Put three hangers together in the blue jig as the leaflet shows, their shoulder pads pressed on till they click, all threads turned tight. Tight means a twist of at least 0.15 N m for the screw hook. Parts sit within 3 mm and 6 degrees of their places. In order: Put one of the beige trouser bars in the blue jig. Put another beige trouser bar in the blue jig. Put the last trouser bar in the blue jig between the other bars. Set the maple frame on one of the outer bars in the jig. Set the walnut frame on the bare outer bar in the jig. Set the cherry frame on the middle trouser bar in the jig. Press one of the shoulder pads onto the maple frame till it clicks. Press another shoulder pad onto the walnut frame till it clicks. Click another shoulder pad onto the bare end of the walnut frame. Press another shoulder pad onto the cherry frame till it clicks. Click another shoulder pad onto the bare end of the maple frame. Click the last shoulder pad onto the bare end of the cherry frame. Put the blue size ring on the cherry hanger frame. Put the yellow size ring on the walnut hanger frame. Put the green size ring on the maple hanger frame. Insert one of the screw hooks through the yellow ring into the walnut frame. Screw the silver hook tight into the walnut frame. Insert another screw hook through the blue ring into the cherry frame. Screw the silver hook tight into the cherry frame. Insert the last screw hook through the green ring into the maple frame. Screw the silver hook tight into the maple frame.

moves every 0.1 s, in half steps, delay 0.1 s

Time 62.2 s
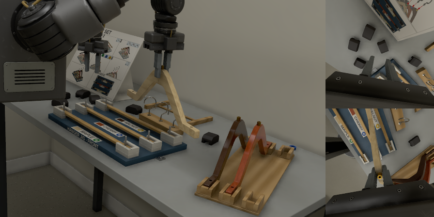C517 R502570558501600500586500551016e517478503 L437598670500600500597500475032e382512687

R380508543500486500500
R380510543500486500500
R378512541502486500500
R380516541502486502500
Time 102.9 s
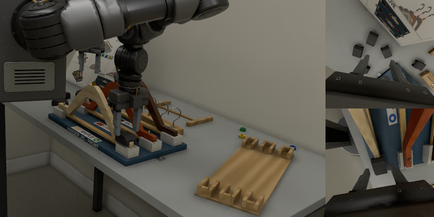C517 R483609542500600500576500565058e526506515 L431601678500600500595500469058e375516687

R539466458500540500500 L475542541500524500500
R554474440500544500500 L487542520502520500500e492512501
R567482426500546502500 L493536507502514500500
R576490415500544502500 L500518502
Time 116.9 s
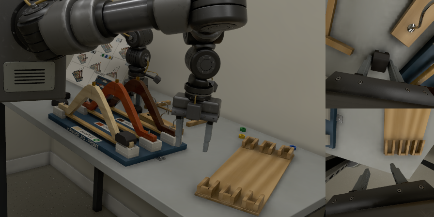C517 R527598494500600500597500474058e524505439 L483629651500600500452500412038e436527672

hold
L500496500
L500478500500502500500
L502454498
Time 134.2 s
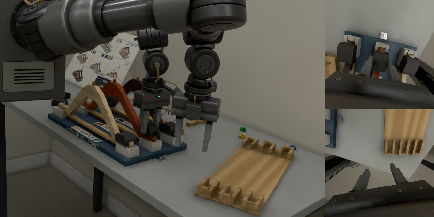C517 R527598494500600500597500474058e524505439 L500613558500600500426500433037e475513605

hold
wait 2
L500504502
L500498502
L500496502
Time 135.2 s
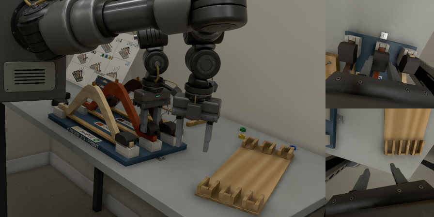C517 R527598494500600500597500474058e524505439 L500613558500600500426500433037e475513605

L500508500
L500510500
L500508500
L500506500
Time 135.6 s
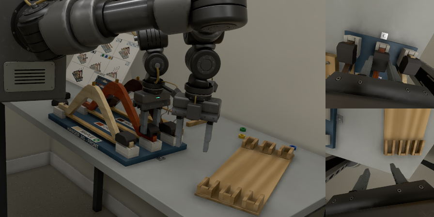C517 R527598494500600500597500474058e524505439 L500614558500600500426500432037e475514605

hold
hold
hold
L498506500
L498510500
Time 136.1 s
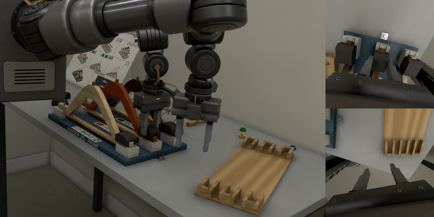C517 R527598494500600500597500474058e524505439 L500615558500600500426500432037e475515605

L498514500
L500514500
L500518500
L500522500
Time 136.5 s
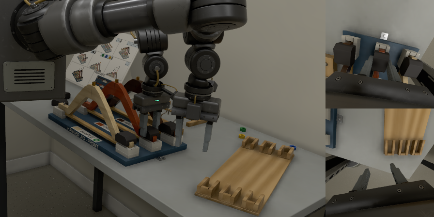C517 R527598494500600500597500474058e524505439 L500616558500600500426500432037e476515605

hold
hold
L500512502
L500502502
L500492502
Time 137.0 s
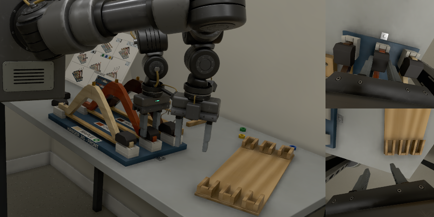C517 R527598494500600500597500474058e525505439 L500616558500600501426501432037e476516604

L500484502
hold
L498490502
hold
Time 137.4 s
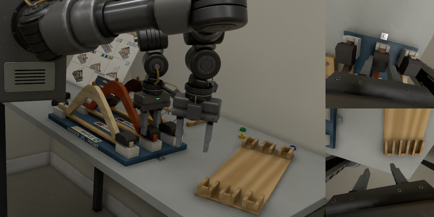C517 R527598494500600500597500474058e524505439 L500614558501600499426500432037e475514606

hold
hold
hold
L500504500
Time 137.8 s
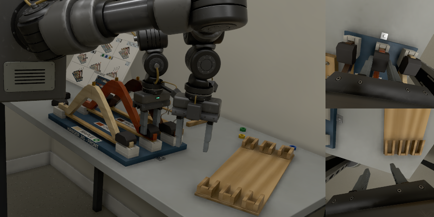C517 R527598494500600500597500474058e524505439 L500614558501600499426500432037e475514606

L500510500
L500512500
L498508502
hold
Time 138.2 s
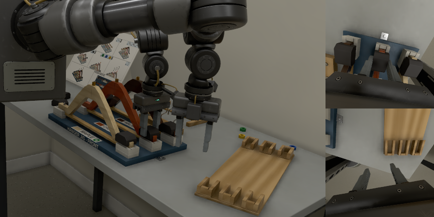C517 R527598494500600500597500474058e524505439 L500616558500600500426500432037e476515605

hold
L500500500
hold
hold
L500500500500500500521
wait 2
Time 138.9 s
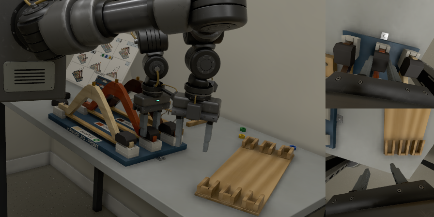C517 R527598494500600500597500474058e524505439 L500616558500600500426500432037e476516605

hold
hold
hold
L500488500
L500466500
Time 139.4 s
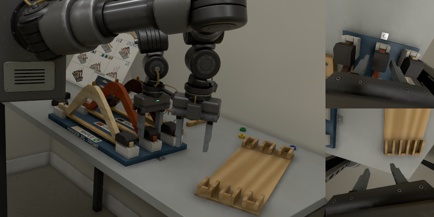C517 R527598494500600500597500474058e524505439 L500616558500600500426500432058e476516605

L501440504500494500500
L504422513500480500500
L513420531500468500500
L524434551500460500500
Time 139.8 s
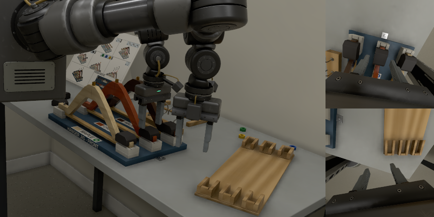C517 R527598494500600500597500474058e524505439 L500607559500600500430500429058e474509607

L533456572500458500500
L544474594500456500500
L546486607500458500500
L543492612500458500500
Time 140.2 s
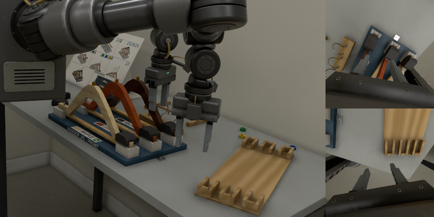C517 R527598494500600500597500474058e524505439 L506597571500600500451500413058e471504616

L536492613500458500500e481498558
L526490616500458500500
L508488613500458500500
L486490615500458500500
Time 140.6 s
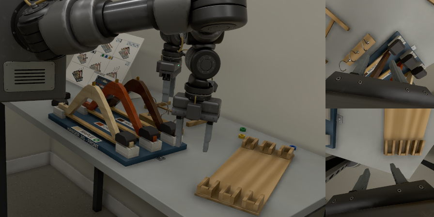C517 R527598494500600500597500474058e524505439 L513595592500600500477500403058e467504627

L464490610500458500500
L445490603500458500500
L432490596502458500500
L423492591502458500500
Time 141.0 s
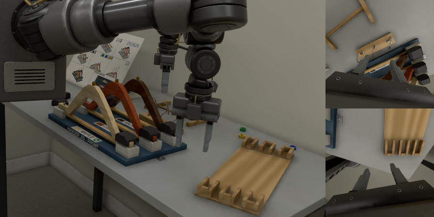C517 R527598494500600500597500474058e524505439 L508593613500600499505499400058e459504644

L420492584500458500500e424488581
L418492580500460500500e420474570
L426494571500464500500e426474557
L441494553500472502500
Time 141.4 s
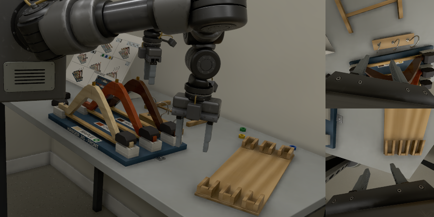C517 R527598494500600500597500474058e524505439 L493592630501600500532500405058e444501660

L462496532500482502500
L483498516
hold
hold
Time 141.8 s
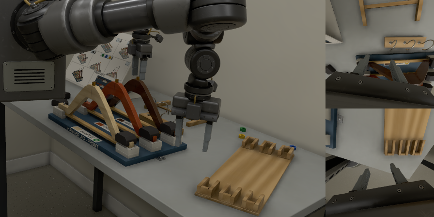C517 R527598494500600500597500474058e524505439 L485591637500600500545500411058e436500666

hold
B501500500
B509500500
B523500500
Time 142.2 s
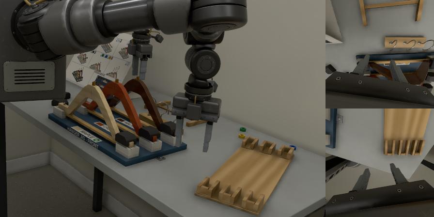C517 R527598494500600500597500474058e525505439 L485591637500600500545500410058e436500666

B534500500
B534500500
B521500500
B507500504
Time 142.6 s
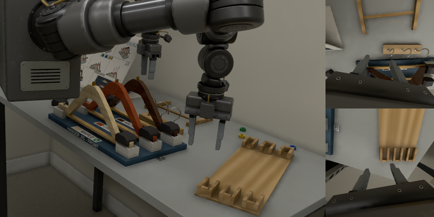C517 R539599501499600500597501474058e536505445 L497592644499600500545500410058e447500672

B500500513
B499500527
R490494498 L488496498 B499500540
R507502509 L503506509 B500500553
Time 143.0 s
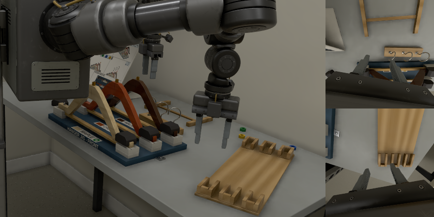C517 R539598504500600500598500478058e539505449 L492590646500600500547500412058e442499674

B501500563
R505504507 B501500571
R494496499 L494496499 B500500576
B499500580
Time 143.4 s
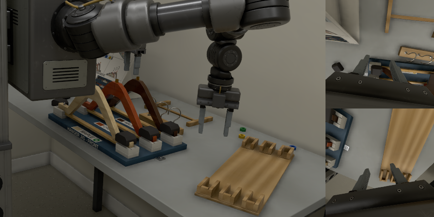C517 R544599528499600499600501494058e552505473 L474592660499600499562500421058e419500677

R496496499 B499500582
B500500582
B501500577
B500500573
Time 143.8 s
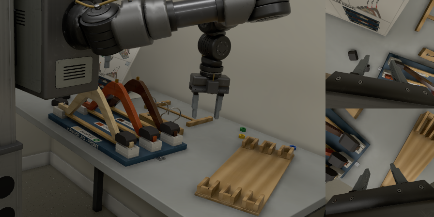C517 R540598562500600500598500520058e563505516 L438591671500600500580500440058e378500674

B500500564
B500500556
R501500496 B500500545
L504500501 B500500533
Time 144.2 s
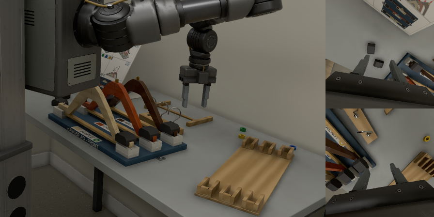C517 R534598583500600500593500536058e564505537 L416591674500600500588500453058e359500669

B500500518
R503500496 L504498499
hold
hold
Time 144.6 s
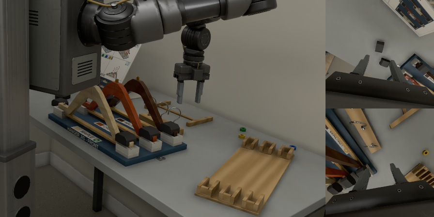C517 R531598591500600499591500542058e564505546 L407591675500600500591500459058e351500666

hold
L500502500
hold
hold
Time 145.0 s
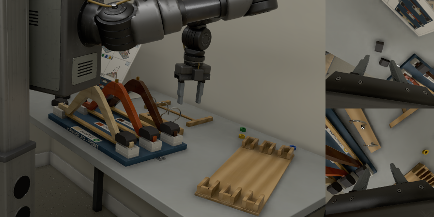C517 R531598591500600500591500541058e564505546 L407591675500600500591500459058e351500666

R500500498
hold
hold
hold
